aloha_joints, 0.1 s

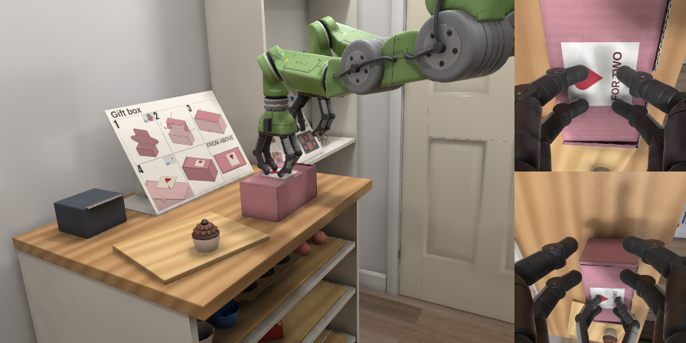R joints -3 -18 79 50 142 127 -42, 525 -143 169, 14 14 -98, -99 -2 -14, 40, tips 19 -28 147, 18 29 147, -18 28 147, -18 -28 146. L joints -21 -6 73 28 37 -115 60, 521 30 101, 4 0 -100, -100 -2 -4, 25, tips 19 22 146, 18 -19 146, -18 -19 146, -18 20 146. Torso joints 829. Base. Camera -92 948 414, 57 -77 -28, -81 -58 -6
[-0.371, -0.101, 1.280, 0.496, 0.649, -2.000, 1.050, 0.20, 0.019, 0.022, 0.146, 0.018, -0.019, 0.146, -0.018, -0.019, 0.146, -0.018, 0.020, 0.146, -0.050, -0.322, 1.382, 0.865, 2.484, 2.223, -0.733, 0.32, 0.019, -0.028, 0.147, 0.018, 0.029, 0.147, -0.018, 0.028, 0.147, -0.018, -0.028, 0.146, 0.829, 0.000, 0.000, 0.000]

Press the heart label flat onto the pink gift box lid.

[-0.371, -0.094, 1.273, 0.490, 0.648, -1.997, 1.049, 0.23, 0.019, 0.022, 0.147, 0.018, -0.022, 0.147, -0.018, -0.022, 0.147, -0.018, 0.022, 0.147, -0.049, -0.312, 1.376, 0.858, 2.485, 2.221, -0.733, 0.32, 0.019, -0.028, 0.147, 0.018, 0.029, 0.147, -0.018, 0.028, 0.147, -0.018, -0.028, 0.146, 0.829, 0.000, 0.000, 0.000]
